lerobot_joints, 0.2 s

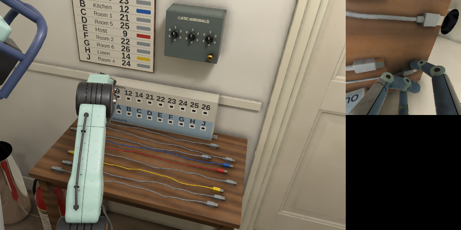R joints -20 36 70 20 43 -55, 621 302 9, 22 40 -89, 44 78 46, 36, tips 0 25 111, 23 13 146, -23 13 146. Torso joints 83. Base. Camera -409 -289 843, 80 17 -57, 24 -97 6
{"j1.pos": -19.9, "j2.pos": 36.1, "j3.pos": 70.3, "j4.pos": 20.2, "j5.pos": 42.7, "j6.pos": -54.8, "grip.pos": 26, "thumb_x.pos": 0.0, "thumb_y.pos": 25.2, "thumb_z.pos": 111.2, "index_x.pos": 23.1, "index_y.pos": 13.3, "index_z.pos": 146.1, "middle_x.pos": -23.0, "middle_y.pos": 13.4, "middle_z.pos": 146.0, "t1.pos": 83.3, "forward.pos": 0.0, "left.pos": 0.0, "turn_left.pos": 0.0}

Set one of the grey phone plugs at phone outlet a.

{"j1.pos": -19.9, "j2.pos": 36.2, "j3.pos": 70.3, "j4.pos": 20.1, "j5.pos": 42.7, "j6.pos": -54.7, "grip.pos": 16, "thumb_x.pos": 0.0, "thumb_y.pos": 25.3, "thumb_z.pos": 111.1, "index_x.pos": 12.1, "index_y.pos": 6.3, "index_z.pos": 143.1, "middle_x.pos": -15.0, "middle_y.pos": 8.4, "middle_z.pos": 146.0, "t1.pos": 83.3, "forward.pos": 0.1, "left.pos": 0.0, "turn_left.pos": 0.0}
